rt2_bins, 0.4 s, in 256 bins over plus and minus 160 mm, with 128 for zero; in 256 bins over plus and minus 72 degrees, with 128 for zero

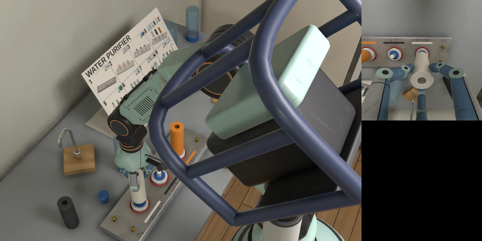R 386 16 172, 0 0 -100, 50 87 0, 35, tips 0 -25 146, 22 12 146, -22 13 146. Base. Camera -69 547 1189, 34 -57 -75, -86 -50 0

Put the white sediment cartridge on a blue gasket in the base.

0 128 128 119 128 128 127 219 128 128 128 128 128 128 128 128 128 128 128 128
